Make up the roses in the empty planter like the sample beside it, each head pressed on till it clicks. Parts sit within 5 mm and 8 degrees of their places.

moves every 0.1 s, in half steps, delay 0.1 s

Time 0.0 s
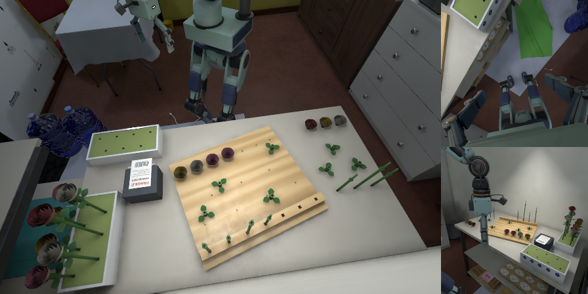C558 R430618444501600500414501551138e473501503

hold
R500494500
R500482500e500482500
R500464500e500464500
R500454500e501456502
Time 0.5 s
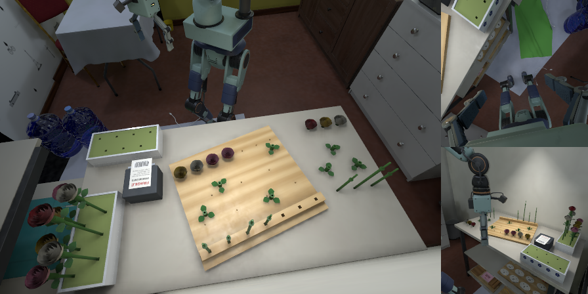C558 R430614444501600500414501551138e474497503

R500452500e503458503
R500456500e501460502
R500458500e500460500
R500468500e496460495
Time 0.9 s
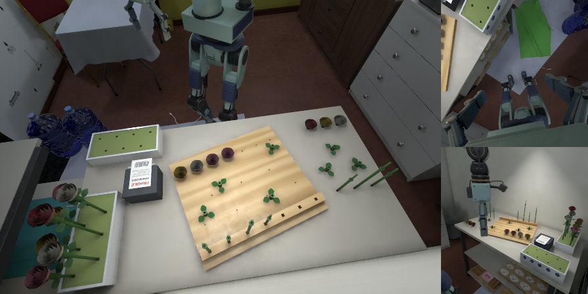C558 R430605444501600500414501551138e474490504

R500482500e496470493
hold
hold
R500500500
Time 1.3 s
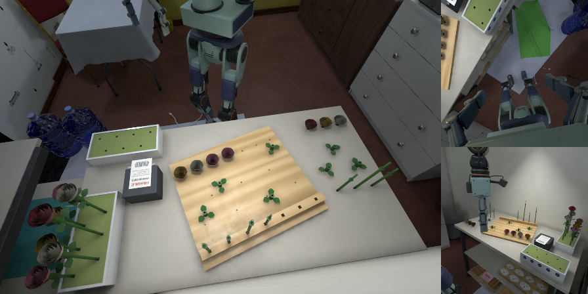C558 R430601444501600500414501551138e473484503

hold
hold
B502502505
B507505516
B513510530
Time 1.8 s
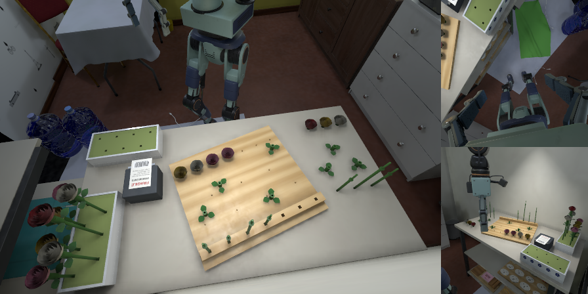C558 R430601443501600499414501550138e474484503

B518515543
B522519553
B526522563
B529524571
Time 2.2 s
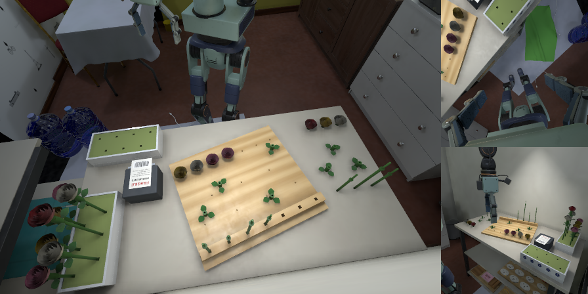C558 R443601426501600500407501538138e477484493

B530526573
B530526573
B529525570
B527522565
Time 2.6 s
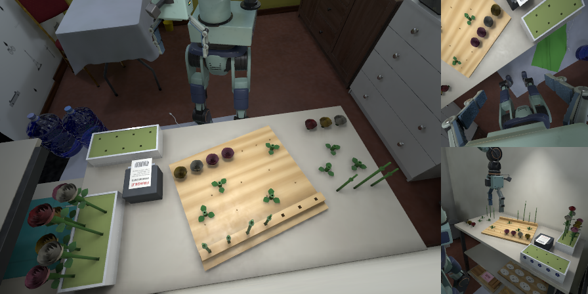C558 R471601400501600500401501514138e488484471

B523520557
B519516548
B514512535
B509507521
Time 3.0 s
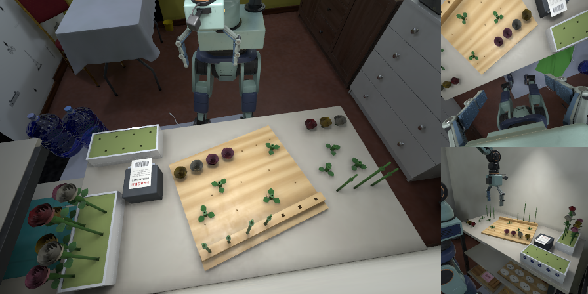C558 R490601389500600500400500499138e497484462

B504502508
hold
hold
hold
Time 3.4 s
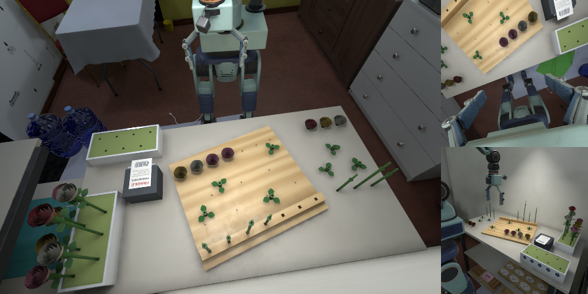C558 R492601388501600500400501497138e497484461

hold
hold
R502498499500500500460
R516484490500500500460
R533474478500500500460
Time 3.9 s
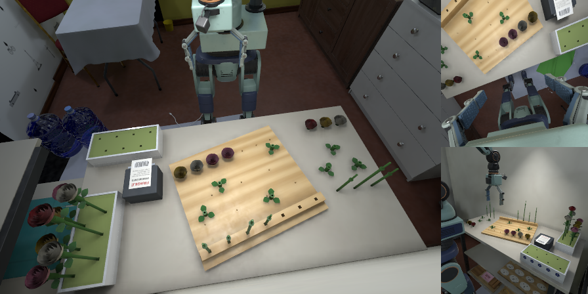C558 R492601388501600500400501497136e497484461

R557486462498498501460
R578506449497496499460
R590518440497496499460
R590524440496496499460
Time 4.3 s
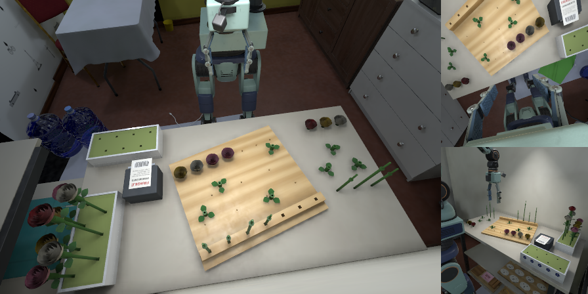C558 R506599378501600499400501496078e499485452

R588528443493494498460
R590530442493494498500
R590532440493494498500
R590530440493494498500
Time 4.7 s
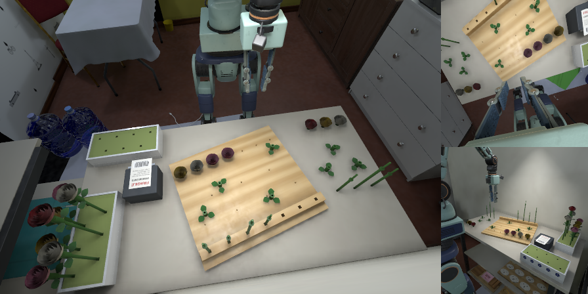C558 R523604368501600496400500492030e502488441

R590530442495494497500
R588530443495494497500
R586530442493494498500
R588530441493494498500
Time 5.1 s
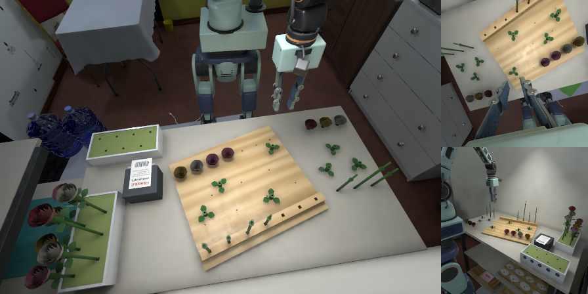C558 R542611355502600494401501488030e509495426

R587530444493494498500
R586530442493494498500
R586530442493496498500
R588530441493496498500
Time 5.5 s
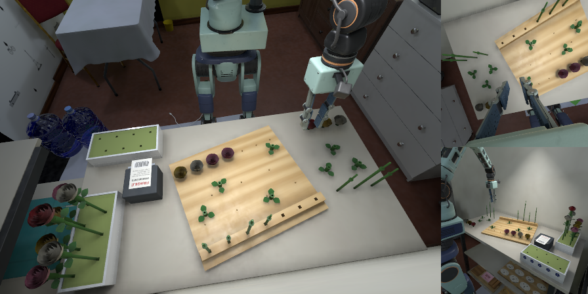C558 R564618341502599489401501483030e523508411

R586530442493494498500
R586532442493494498500
R584536442493494498500
R582540443
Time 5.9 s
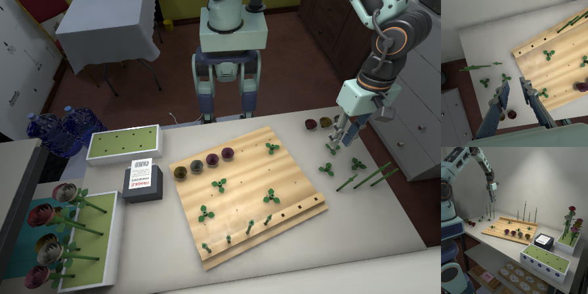C558 R581624330503599486402500480030e531520404

R572548451495496497500
R558554459
R533552474
R511544488
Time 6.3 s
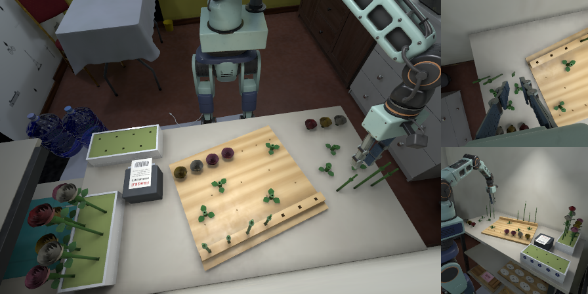C558 R597634319504599484403501477030e542540396

R499524496
R498508501
hold
hold
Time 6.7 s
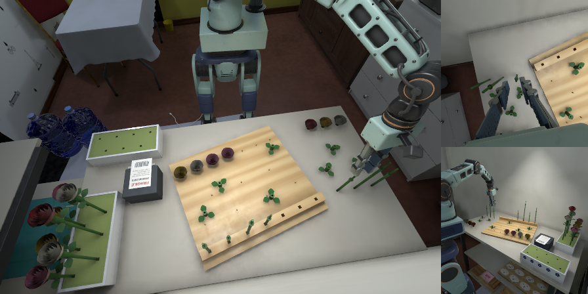C558 R599640318505599484403501477030e544545395

R496502495
R492510490
R496526493
R499540498
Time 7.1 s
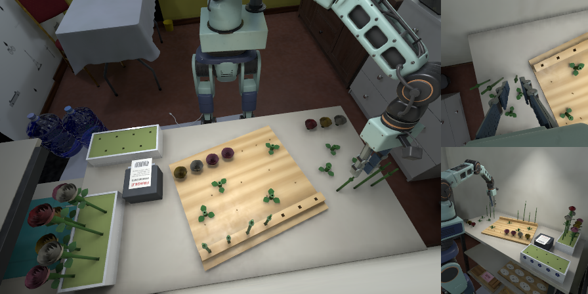C558 R598641317505598483403501477030e544546395

R500542500
R500538500
R500524500
R500514500
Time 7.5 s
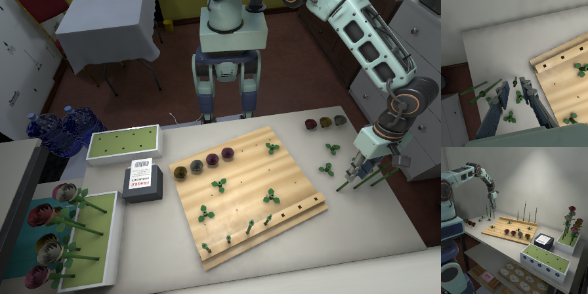C558 R598650317505599484403501477030e544551394

hold
R500502500
hold
hold
R500500500500500500470
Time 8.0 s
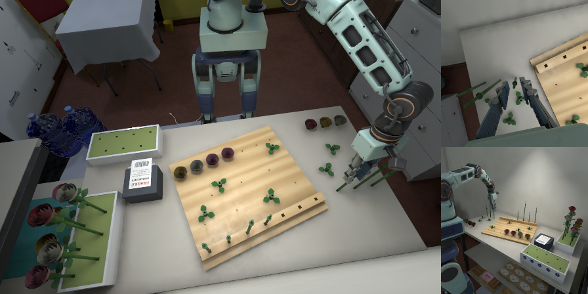C558 R598652317505598483403501477030e545552393

hold
hold
hold
hold
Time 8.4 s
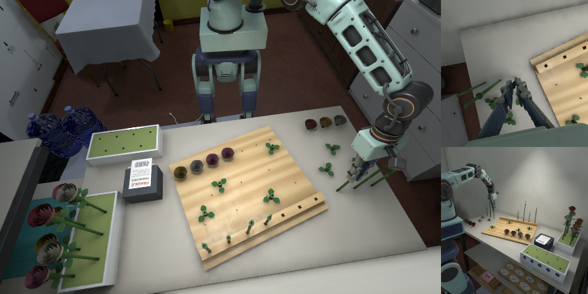C558 R598652317505598483403501477005e545552393

hold
hold
hold
R500496500
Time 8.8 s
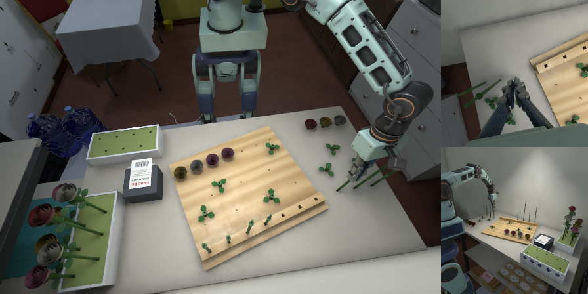C558 R598652317505598483403501477004e545552393

R494476502
R482456504
R451452510
R422460518
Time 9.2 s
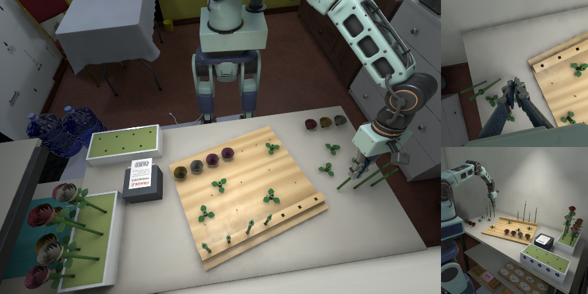C558 R595646317505598483403501477004e543547394

R404470522502502499500
R396476524503504501500
R396482524503506501500
R396486524501506502500
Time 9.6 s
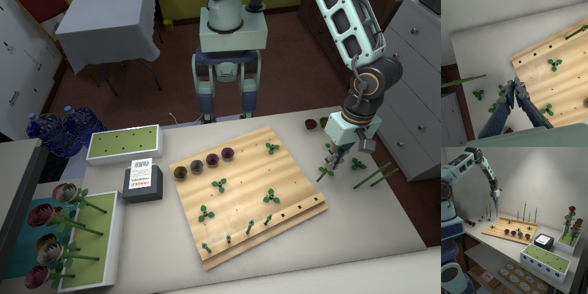C558 R574639322505598483402501479004e531528397

R396488524501506502500
R398488524503506501500
R394488523503506501500
R396490524501508502500
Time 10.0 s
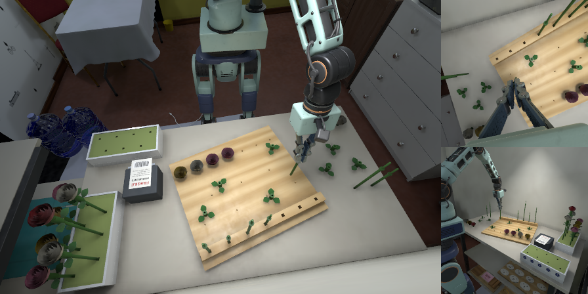C558 R548636328504598483401501484004e516514403

R394490525501508502500e441466520
R396490524500506500500e441470520
R396490522502506499500e446474522
R394490525503508501500e449476523
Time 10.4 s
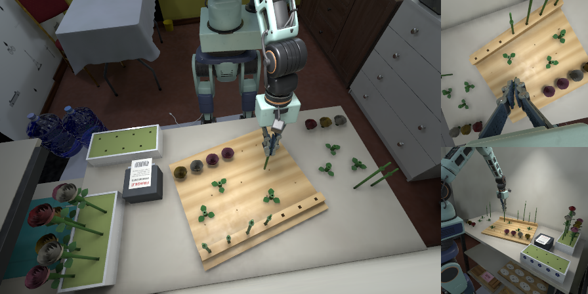C558 R525634333503598482401501489004e504507408

R394490525501508502500
R396490524501508502500
R396490522500508500500
R396490522500506500500
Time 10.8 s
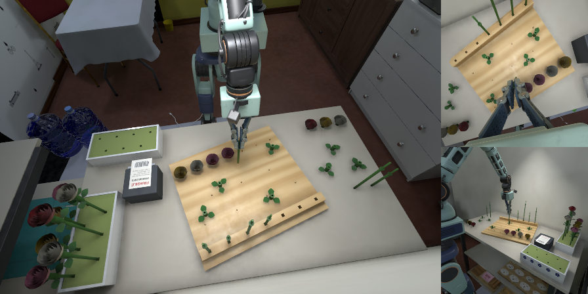C558 R502632338502598482400501495004e493502413

R394490525501506502500
R394490525503508501500
R394490525503508501500
R394490525501508502500
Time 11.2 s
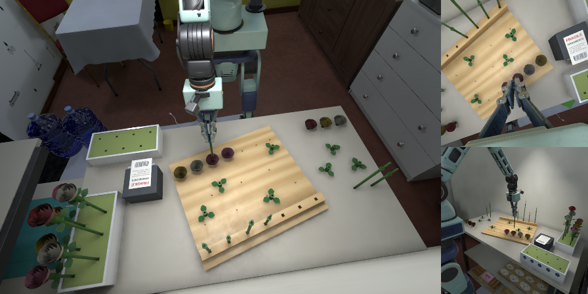C558 R482630343501598483400501500004e485500417

R396490524500508500500
R394490523500508500500
R392490524501508502500
R396490524501508502500
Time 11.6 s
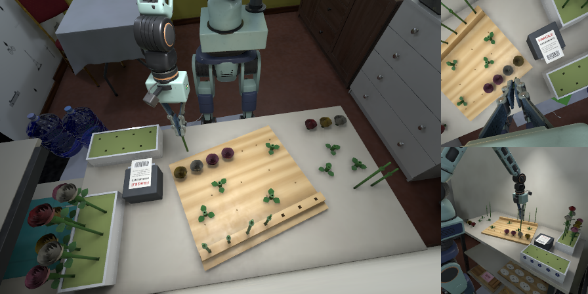C558 R456627349499599483400501507004e473500423

R396490524501506502500
R396490524500506500500
R396492524500508500500
R394490525499508503500
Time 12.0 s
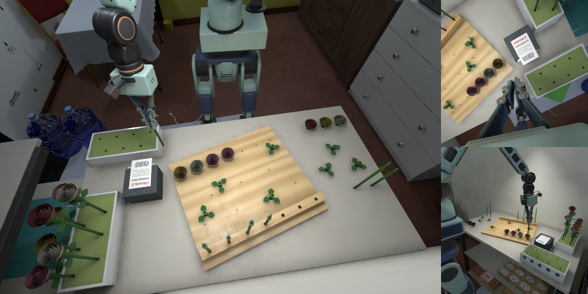C558 R433625354499599483401501512004e464501426

R394490525499508503500
R394490525501508502500
R396492524501508502500
R394492525500508500500
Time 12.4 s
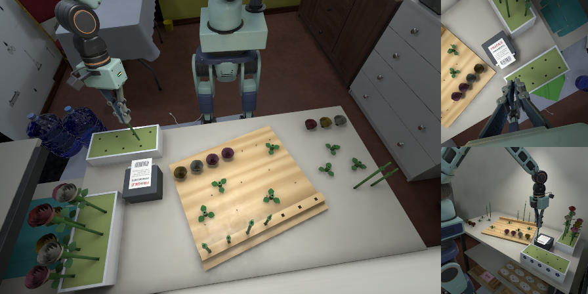C558 R412623359497598483401500517004e457504428

R397494526500506500500
R395496527501504502500
R396498524499504503500
R394502525499504503500
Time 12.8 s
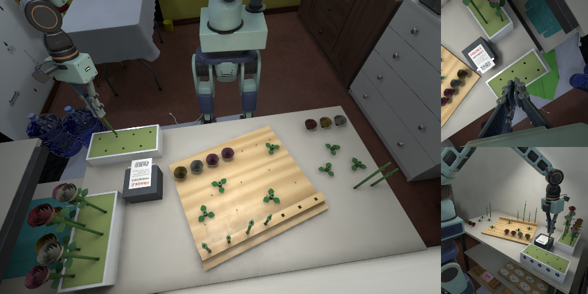C558 R390622364496599483402500521004e447510430

R405512524
R418522519500502500500
R449534511
R480538504
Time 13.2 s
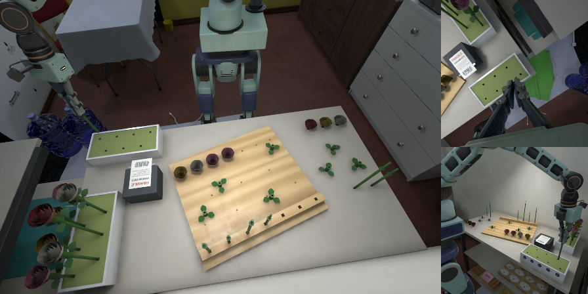C558 R369627369497598483403501522004e434522430

R498524501
hold
hold
hold
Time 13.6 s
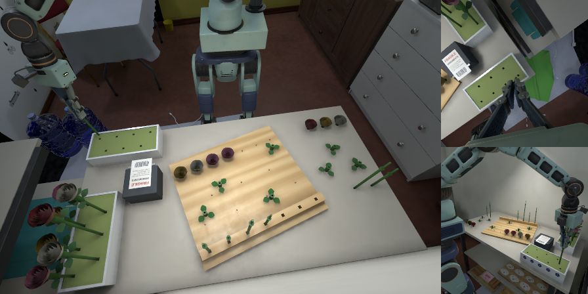C558 R369630369496598483403500522004e434523430

R489514497
R478528499
R483532499
R496524499
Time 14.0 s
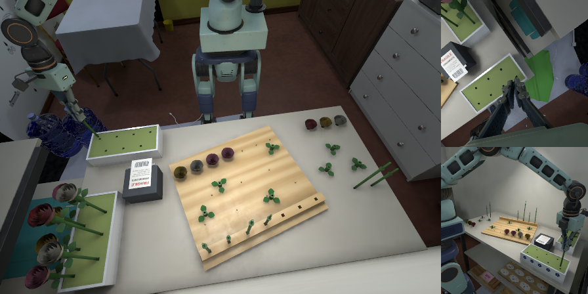C558 R366634368496598483403500522004e432526429

R502516499
R500514500
R500510500
hold
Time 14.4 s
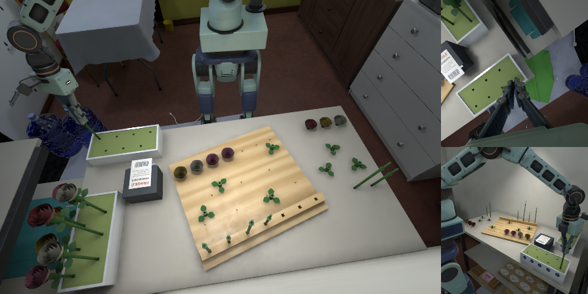C558 R366637368496598483403500522004e430529428

hold
R500514500
R500528500
R500534500
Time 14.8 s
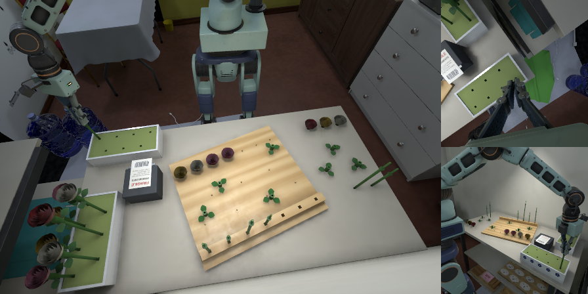C558 R366639368496598483403500522004e430529428

R500528500
R501520502
R500514500
R500508500
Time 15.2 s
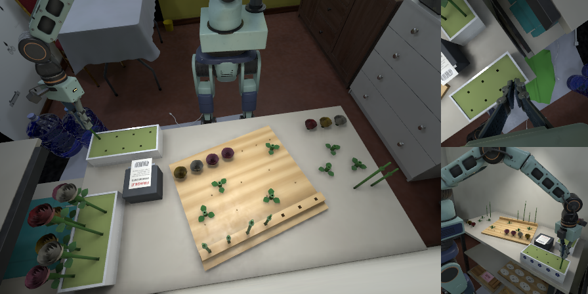C558 R366645368496598483403500522004e429533427

hold
hold
R500500500500500500514
hold
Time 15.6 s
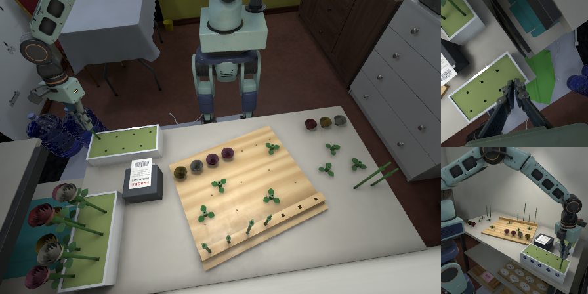C558 R366645368496598483403500522004e429533427

hold
hold
hold
hold
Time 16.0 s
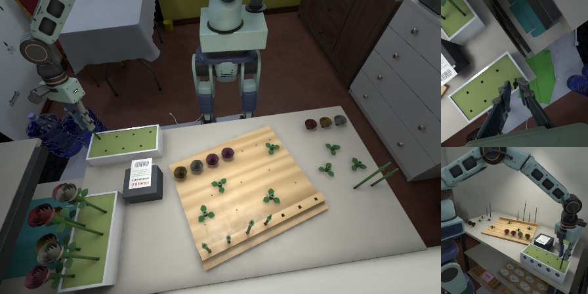C558 R366645368496598483403500522020e429533427

R500486500
R500462500
R512440498500500500510
R535432492e528448514
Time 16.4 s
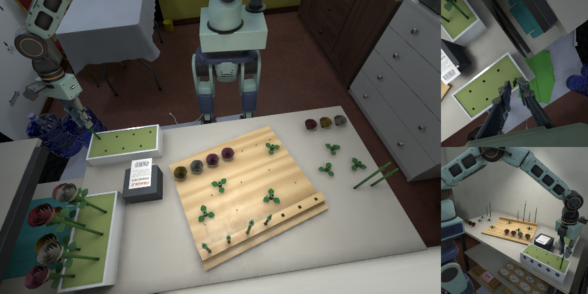C558 R367638368496598483403500523022e431528428

R563440485
R585460482500498500500
R600476477500496500500
R606484477500496500500
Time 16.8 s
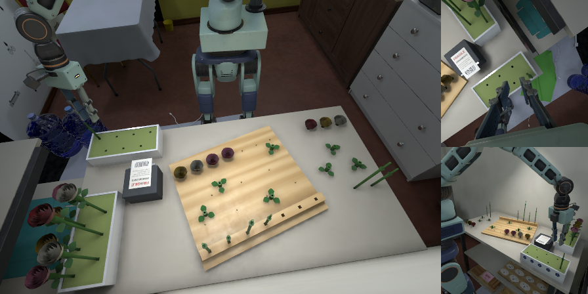C558 R381629365496598482402500522030e438518430

R606488477499494498500
R606490477499494498500
R604490478497494499500
R606492477497492499500
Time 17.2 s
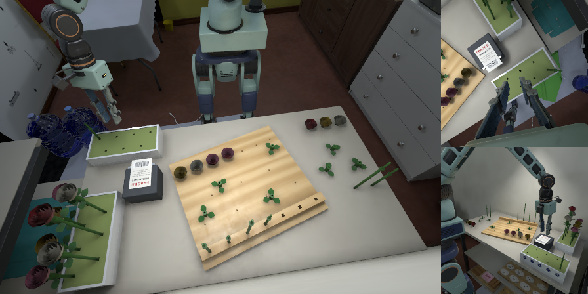C558 R405626361496598481402499518030e450508429

R607492479499492498500
R604494478499492498500
R606494477497490499500
R606494477498492501500
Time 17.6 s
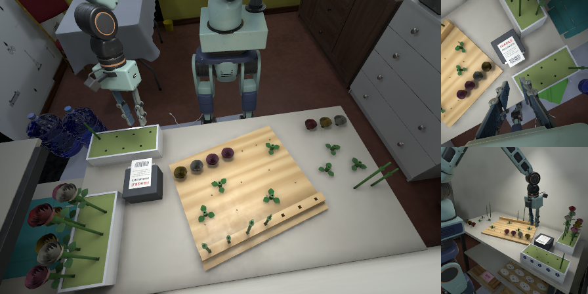C558 R431625355498598479401500511030e464500429

R604494478500492500500
R606494477499492498500
R604494478497492499500
R606492477497492499500
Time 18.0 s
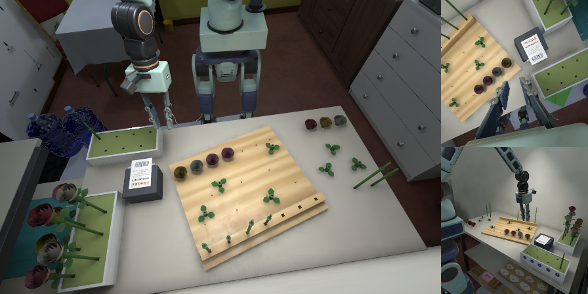C558 R451624351498598478400500506030e472497428

R607494479497492499500
R607494479497492499500
R607494479497492499500
R606492477497492499500
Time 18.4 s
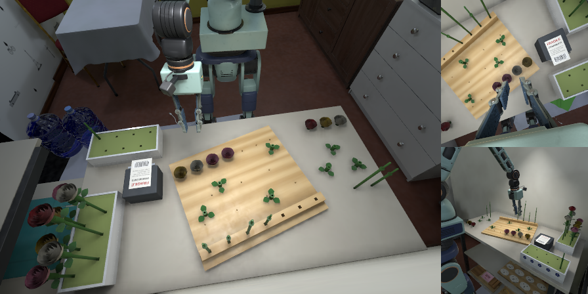C558 R477622346500597476400500499030e484495427

R604494478497492499500
R604494478499492498500
R605494480499492498500
R609494478497490499500
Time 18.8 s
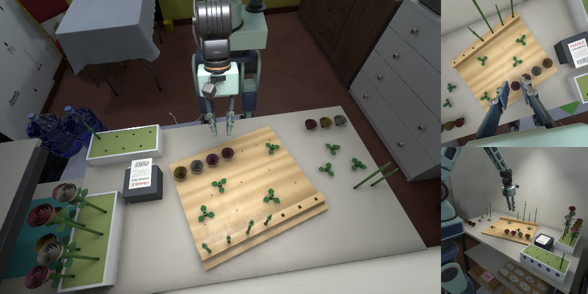C558 R497621342502597476400500494030e491495425

R607494479497492499500
R604494478497492499500
R606494477497492499500
R605494480497492499500
